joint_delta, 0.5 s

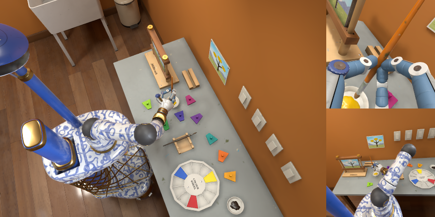R joints 43 58 34 132 -64 -57 75, 530 134 946, 66 74 -14, 75 -67 -1, 4, tips 0 -14 145, 5 7 142, -6 6 142. Torso joints 555. Base. Camera 310 -584 2285, 9 42 -90, 93 -36 -8

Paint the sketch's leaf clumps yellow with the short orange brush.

R495541479483486491478502t500519489i484487486m517487486 B500500500
